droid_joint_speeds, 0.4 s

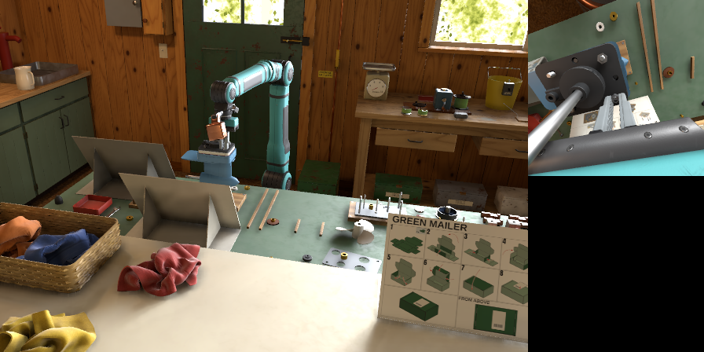R joints 13 -4 96 0 88 -9, 609 -122 284, 0 0 -100, 6 100 0, 12. Base. Camera 2325 427 967, -89 -20 -41, -22 97 2

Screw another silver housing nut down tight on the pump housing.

[-0.01, 0.00, -0.01, 0.00, 0.01, -1.10, 0.75, 0.000, 0.000, 0.000]
